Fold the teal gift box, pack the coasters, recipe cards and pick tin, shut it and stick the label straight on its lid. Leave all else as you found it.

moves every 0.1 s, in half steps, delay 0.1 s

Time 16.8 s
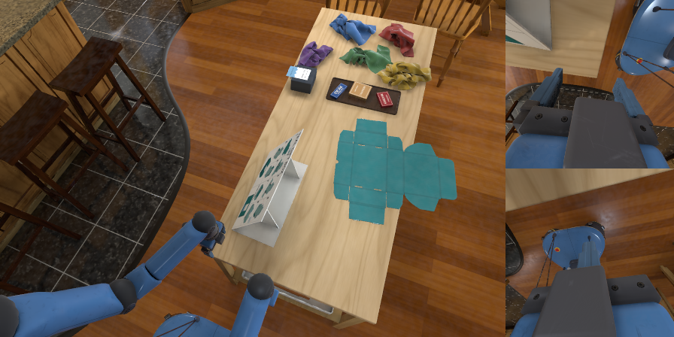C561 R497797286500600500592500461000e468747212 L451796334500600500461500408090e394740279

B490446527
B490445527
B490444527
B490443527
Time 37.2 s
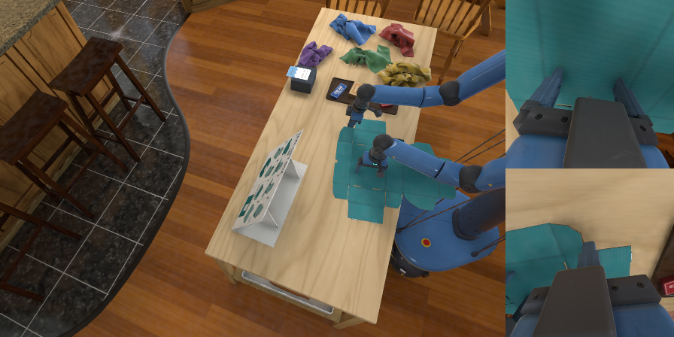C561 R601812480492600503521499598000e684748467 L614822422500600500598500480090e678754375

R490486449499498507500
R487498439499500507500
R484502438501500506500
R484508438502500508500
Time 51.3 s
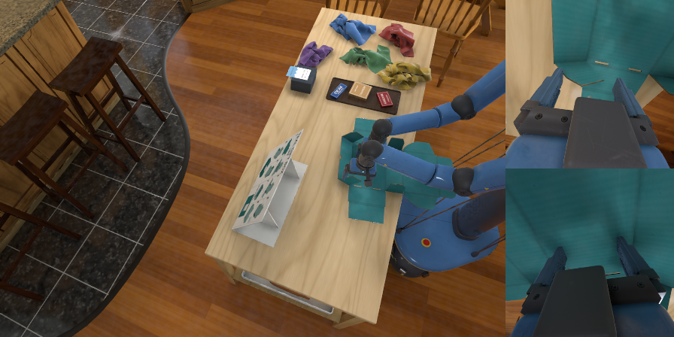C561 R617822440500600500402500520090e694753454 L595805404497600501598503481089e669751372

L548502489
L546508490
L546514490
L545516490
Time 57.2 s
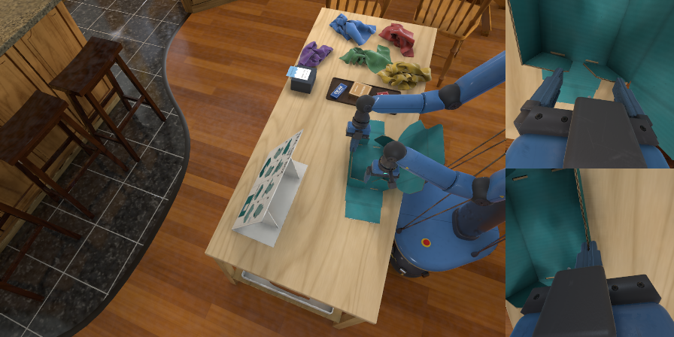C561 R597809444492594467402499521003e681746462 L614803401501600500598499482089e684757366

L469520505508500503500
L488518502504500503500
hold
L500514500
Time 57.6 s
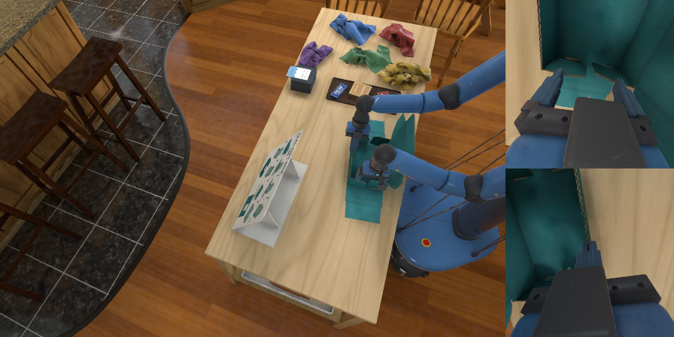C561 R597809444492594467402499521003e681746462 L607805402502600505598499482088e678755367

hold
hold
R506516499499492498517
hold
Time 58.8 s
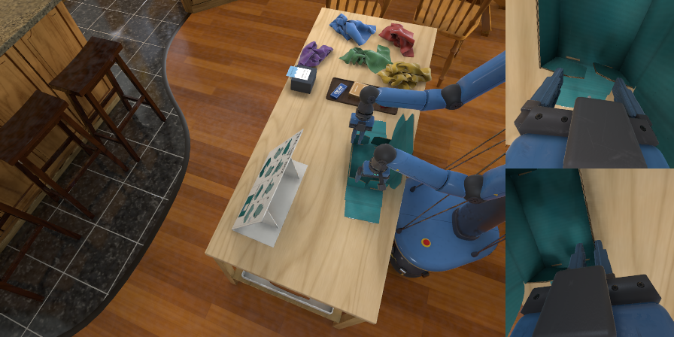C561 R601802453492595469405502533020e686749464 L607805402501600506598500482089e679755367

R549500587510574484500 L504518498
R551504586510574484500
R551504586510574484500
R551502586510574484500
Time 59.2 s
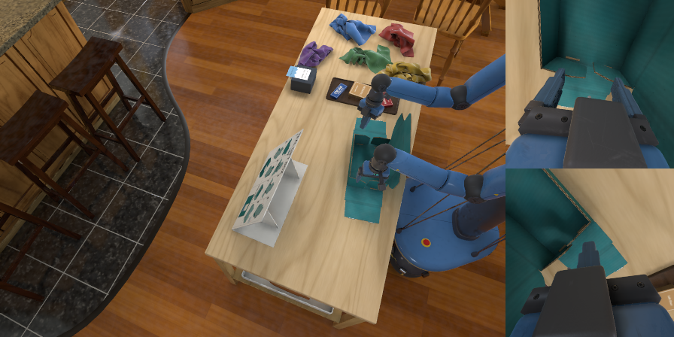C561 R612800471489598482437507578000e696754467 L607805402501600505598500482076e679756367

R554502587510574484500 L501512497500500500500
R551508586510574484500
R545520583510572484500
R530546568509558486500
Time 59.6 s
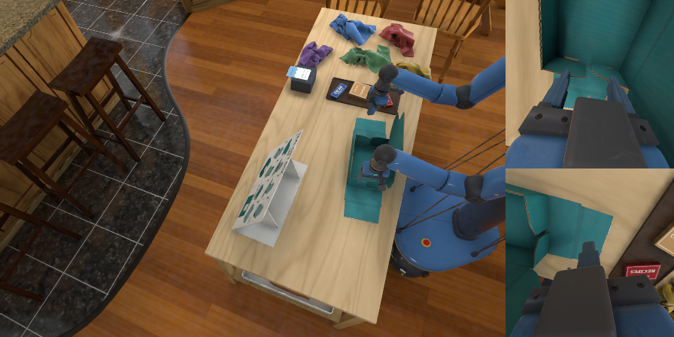C561 R624801491493600494490505599000e702756469 L607806402501600506598500482067e679756367

R513570547508542489500
R500576527504522495500
R495570512502506499500
R496558505
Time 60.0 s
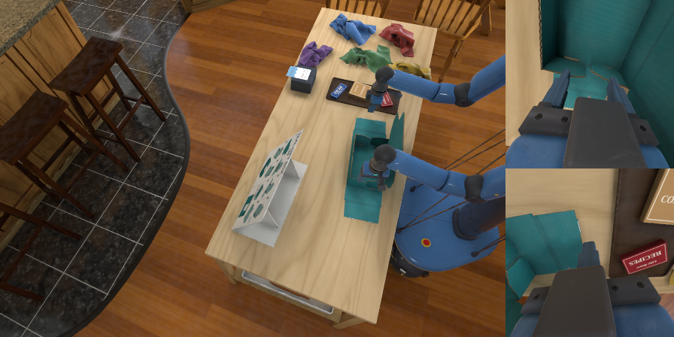C561 R628814502500600500523500597000e702755472 L607806402501600506598500482067e679756367

R496544497
R494524480
R491506469
R492502472
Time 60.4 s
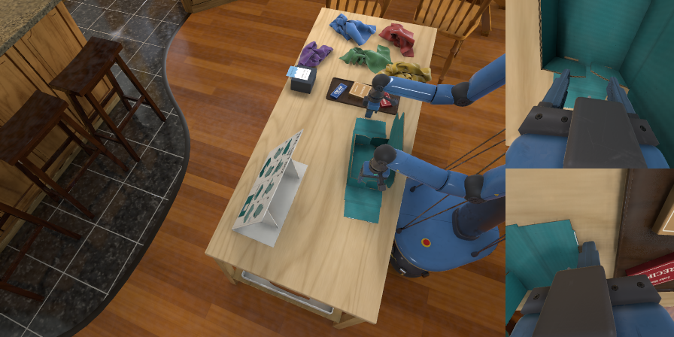C561 R627823502500600500523500597000e701755472 L607806402501600506598500482067e679756367

R496500484 L502512499
R497496490
R496492493
R496488493
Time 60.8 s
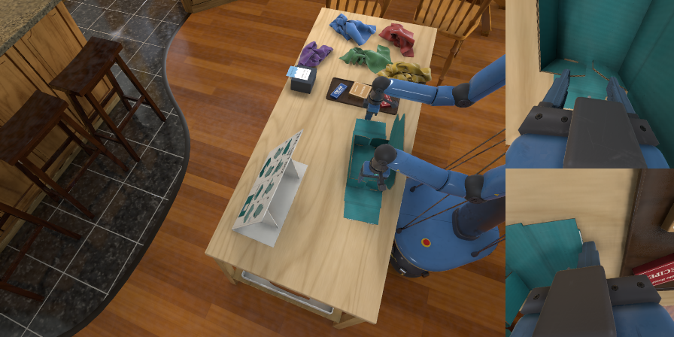C561 R627823499500600501523499597000e701755471 L607805402501600506598501482066e679756367

R498486492
R497478490
R495468487
R494462480489500501500
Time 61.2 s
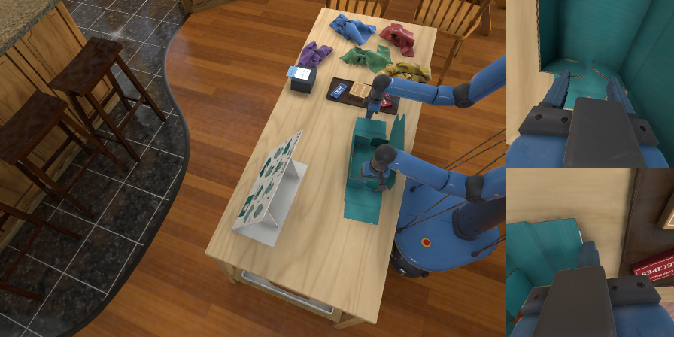C561 R626819498500600501524499597000e701755470 L607805402500600506598501482066e679756367

R493460474484500504500
R492464468484498504500
R491470460488498502500
R487488448491498500500
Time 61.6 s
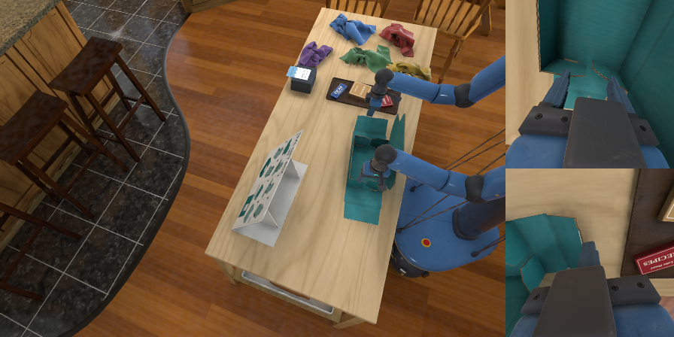C561 R625811494498600494524507597000e702755471 L607805402500600506598501482066e679756367

R484510438 L502512499499500498510
R485528440
R489548447
R494570480499500498500
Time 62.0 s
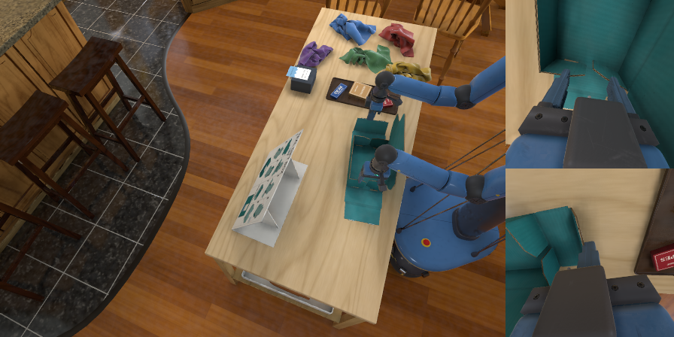C561 R623808484497600491523509597000e701755468 L607805402500600506598501482074e679755367

R497554515502500499500
R505566518503502496500
R502576504504500495500
R489532497 L497518499
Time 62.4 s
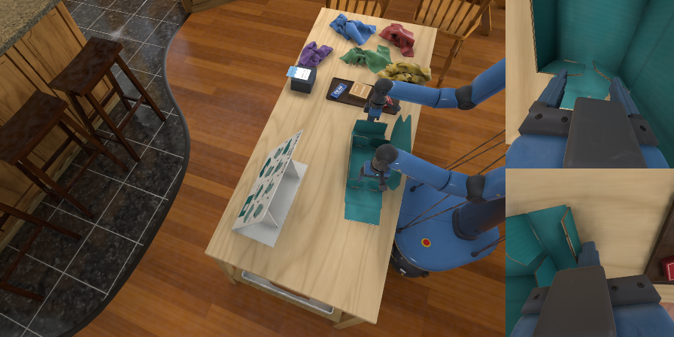C561 R624819483498600491523509597000e701756468 L608805402500600506598501482076e679756367

R495504489
R496500488
R496496493
R496492500496502500500
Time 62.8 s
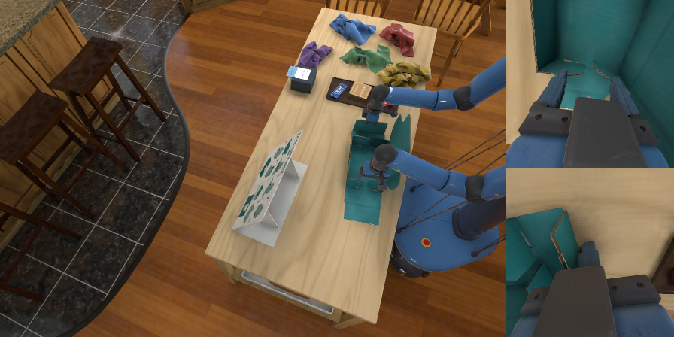C561 R623823482498600493523507597000e701756467 L607805402500600506598501482076e679756367

R497488499492502502500
R497484499484500504500
R498482496476500506514
R496478497472500508500
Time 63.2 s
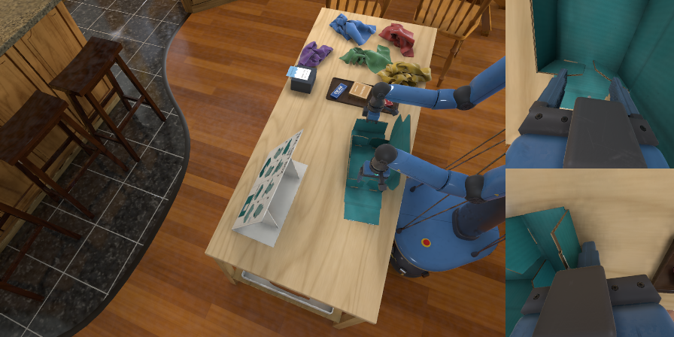C561 R623820481497599486523514596000e701756468 L607805402500600506598501482076e679756367

R496476497471500506528
R494474489476500506500
R493474479483498502531
R497474463490496494500
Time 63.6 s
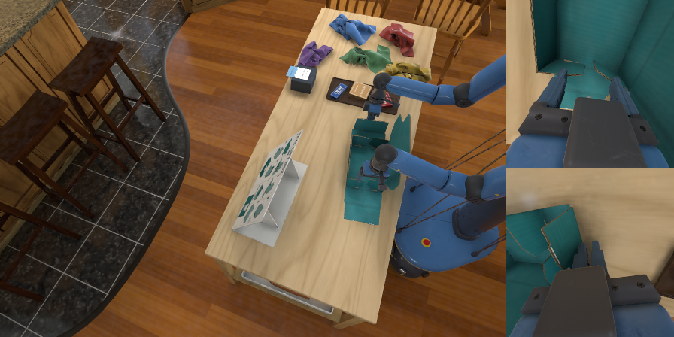C561 R622815481492594467522534591017e702755471 L607805402500600506598501482076e679756367

R499474451494494488508
R504478451492494484500
R508482458490494485500
R509482466490492485500
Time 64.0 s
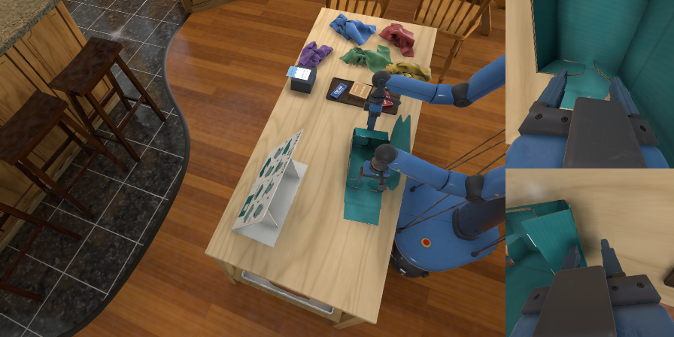C561 R622807473498592461522539590039e699754471 L607805402500600506598501481076e679756367

R510482472491492487500
R506488463487492489500
R503496449487492489500
R505504444501492484500
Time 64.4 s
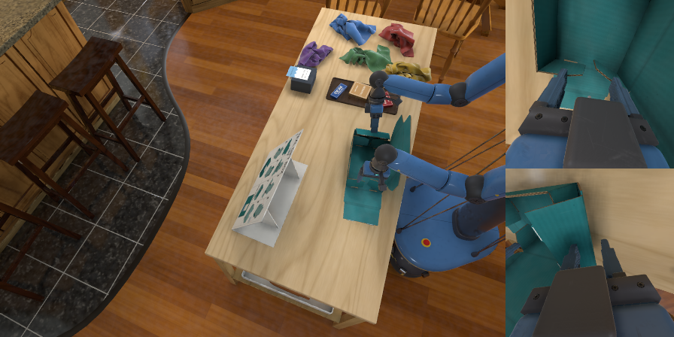C561 R624803466508588454521544587039e696753470 L607805402500600506598501481076e679756367

R510514445516492478500
R514532461529494474500
R518546482535494471494
R521554493528496472500
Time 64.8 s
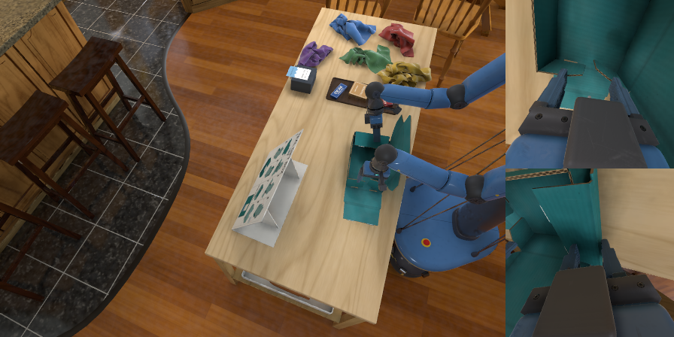C561 R626806455523590463522532592040e691752466 L607805402500600506598501481076e679756367

R529564499520496474500
R534568500518496475500
R517538498518498482475
R514518509518500486500
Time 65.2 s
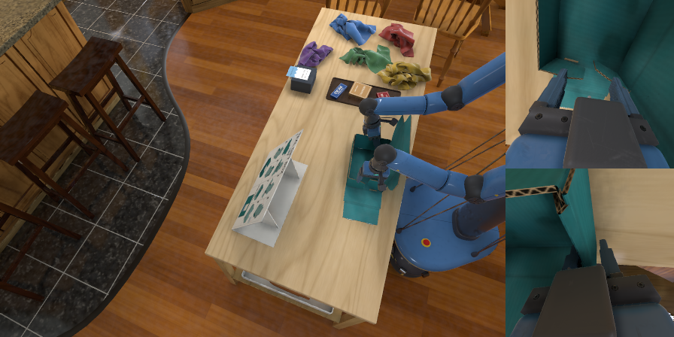C561 R630816453540589478523513596035e685749462 L607805402501600505598500482076e679756367

R510506520516500492500
R509500518511500494500
R505498513507498496500
R503498510504498498500
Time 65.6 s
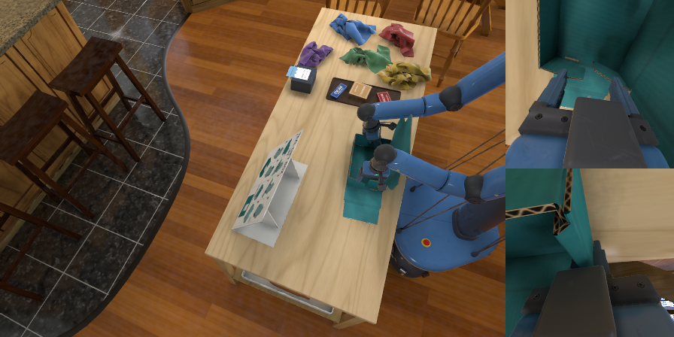C561 R632817455545589487524502597015e683748461 L607805402501600506598500482076e679756367

R501500506502498499494
hold
hold
hold
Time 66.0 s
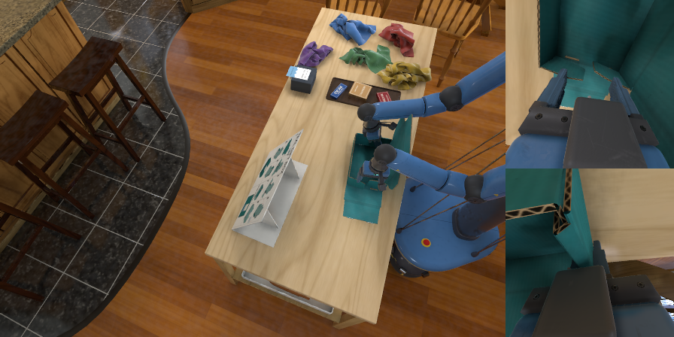C561 R632817455545589489524500597014e683748461 L607805402501600506598500482076e679756367

hold
hold
hold
hold
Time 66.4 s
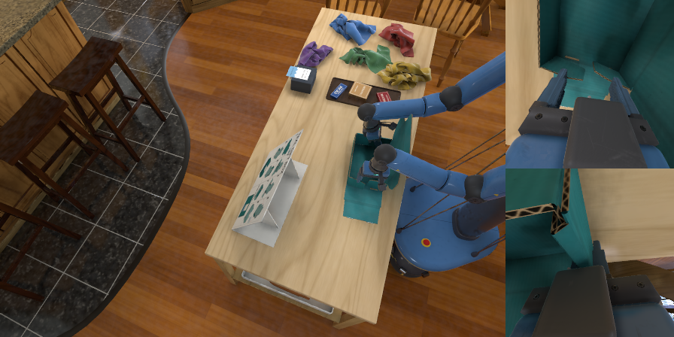C561 R632817455545589489524500597013e684748461 L607805402501600506598500482076e679756367

hold
hold
hold
hold
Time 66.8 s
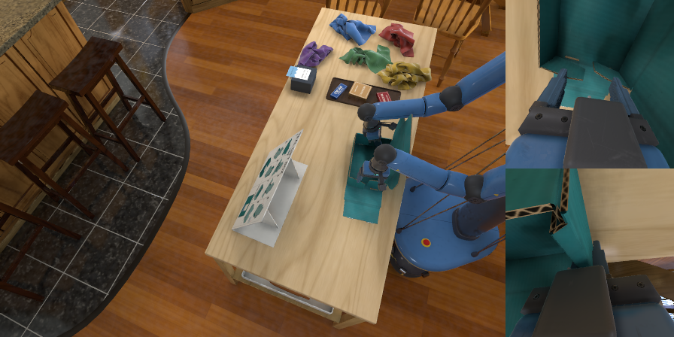C561 R632817455545589489525500597013e684748461 L607805402501600506598500482076e679756367

hold
hold
hold
R499510503502496495508
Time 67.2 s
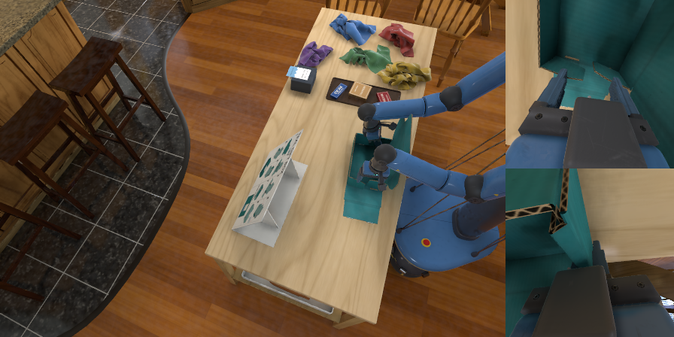C561 R632817455545589489525500597013e684748461 L607805402501600506598500482076e679756367

R501522502503496492500
R504532500502496490500
R504544500502498490500
R506542499501498488500
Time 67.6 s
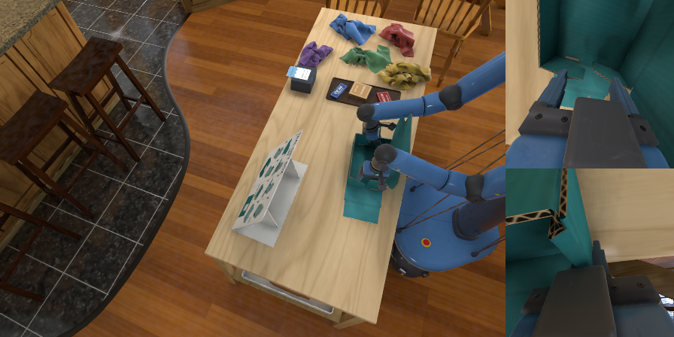C561 R632818455546588489525499597014e681746461 L607805402500600506598501482075e679755367

hold
R509524500499498485500
R508516498500498487500
R508514498
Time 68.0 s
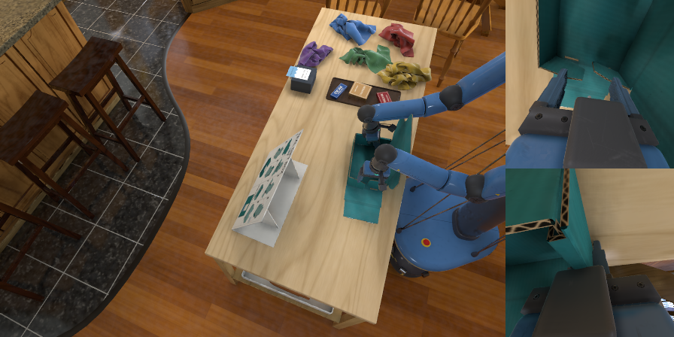C561 R631819456543590490525499597014e682747461 L607805402501600506598500482075e679755367

hold
hold
L501514502
L501504502500498500500
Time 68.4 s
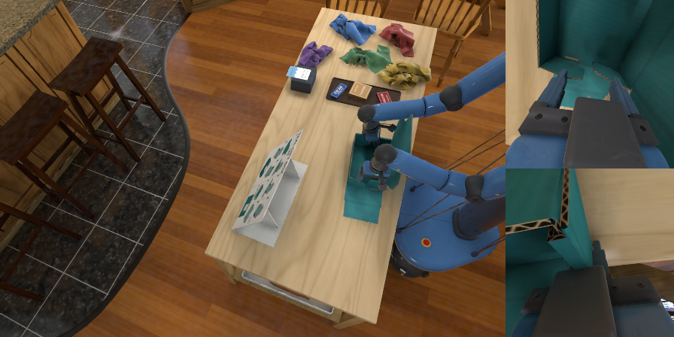C561 R631819456543590490525499597014e683747461 L607805402501600506598500482075e679756367

L495474487500486500500
L486444464497468499500
L477456438497444499500
L469486415497424499460
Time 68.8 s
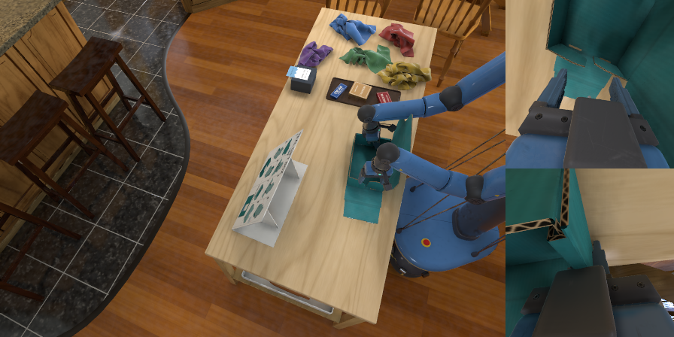C561 R631819456543590490525499597014e683748461 L606797397500600505600500499076e678756366

L467506405496414497460
L465514406496412497460
L466520407496412497500
L466528412496412497500
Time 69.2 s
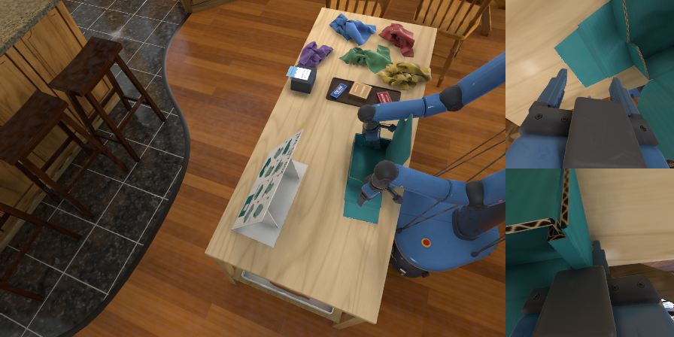C561 R631819456543590490525499597014e683748461 L599798377499600503580499560071e677755361

L467548427496412497460
L468570447497420499460
L475582470497450499464
L485582488498480501500
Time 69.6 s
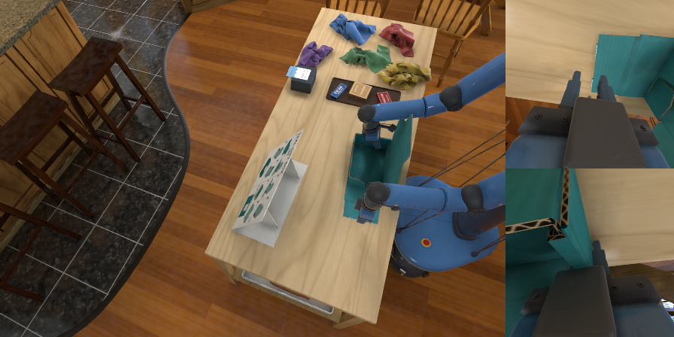C561 R631819456543590490525498597014e683748461 L593810362500600501531499595025e673754357

R508514498 L493568499
L497552504
L501528520
L506510533
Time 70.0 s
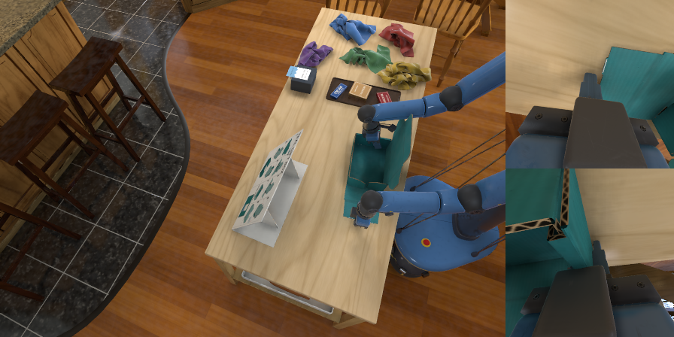C561 R631819456543590491525498597014e683748461 L592823362500600500527500596000e671753357

L505502527
L502498512
L501494511
L501492511
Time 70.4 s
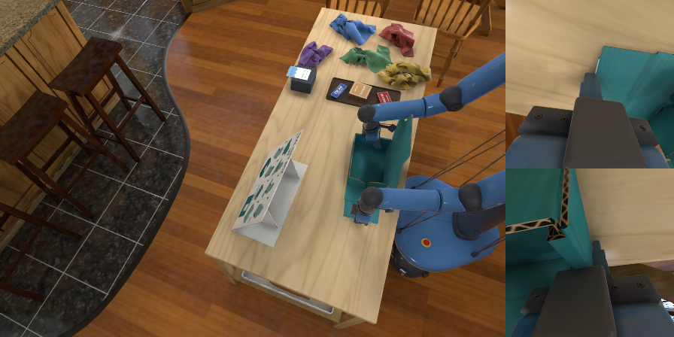C561 R631819456543590490525498597014e683748461 L593822364499600499527501596000e672754358

L502492512
L500490513
L501480515
L502470517
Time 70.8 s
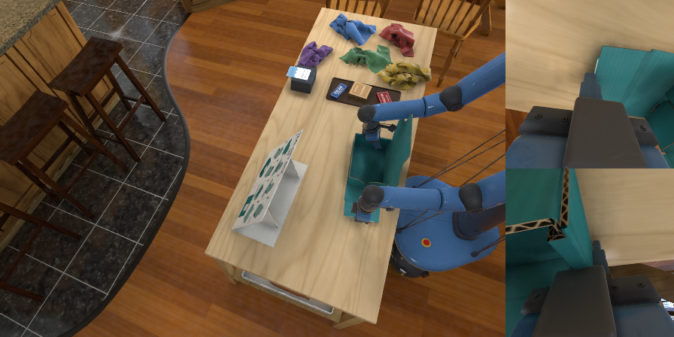C561 R631819456543590490525498597014e683748461 L593819365499600499527502596000e672754358

L504466521511502494500
L505464527517502494500
L506466533517500494500
L509472538512500496500
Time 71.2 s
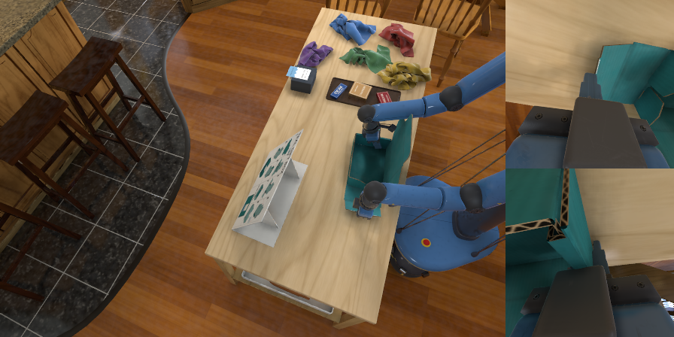C561 R631819456543590490525498597014e683747461 L594811369501600506527494596000e672754358

L512490550508502498500
L515512560
L514530558
L510540546
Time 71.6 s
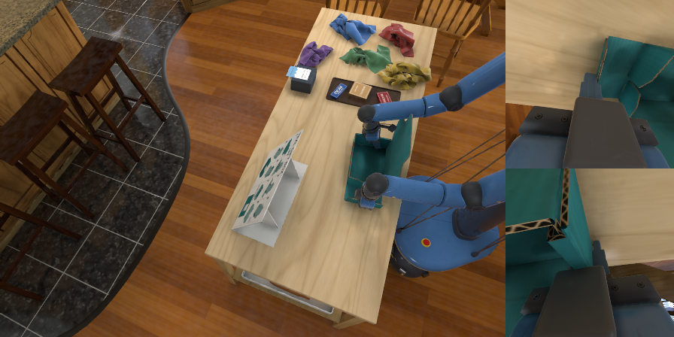C561 R631819456543590490525498597014e683747461 L597810379502599510527490596000e674754360

L502546512499500498500
L494554485497500499500
L490546480496500500500
L495540494496500500500
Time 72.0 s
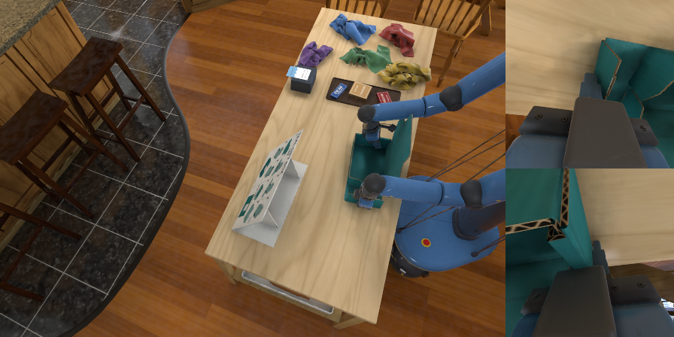C561 R631819456543590490525498597014e683747461 L598819381502600508527491596000e674755361

L498522505
L502508512
L501500511
L498496505
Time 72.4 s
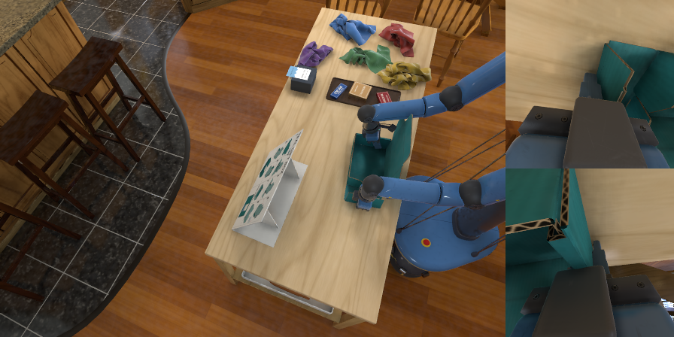C561 R631819456543590490525498597014e683747461 L598822381502600506527493596000e674754362

L498492505504500498500
L498488505510500497500
L498486505518502495500
L499482507523502493514
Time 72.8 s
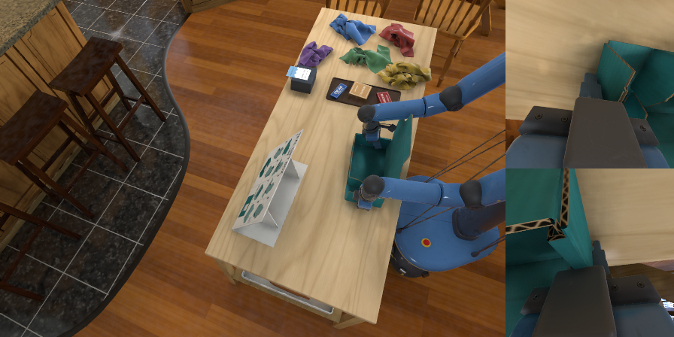C561 R631819456543590490525498597014e683747461 L598820382503599511527489596000e674754361

L499478507529500492500
L499474507531500491528
L499474512523500493500
L506474524517502494526
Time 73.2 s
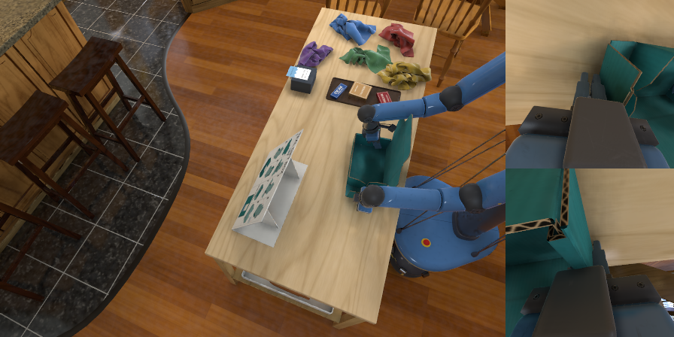C561 R631819456543590490525498597014e683748461 L598815382508595531525468591015e672754358

L517478541508504489500
L522478543499506485506
L522474538501506484500
L519474528503506485500
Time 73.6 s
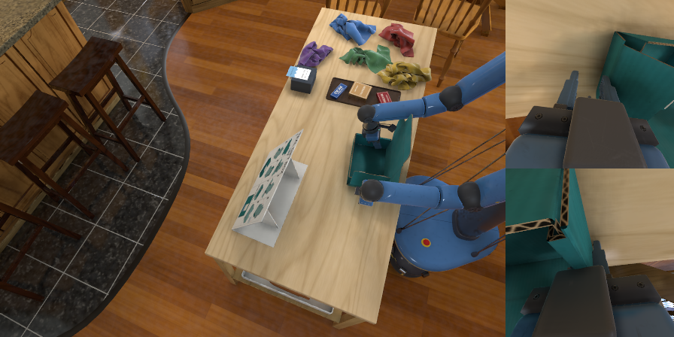C561 R631819456543590491524498597014e683747461 L602809390517592534525462589039e671753359

L515472519503506485500
L513472516503506485500
L519482528506506486500
L526496541505506484500
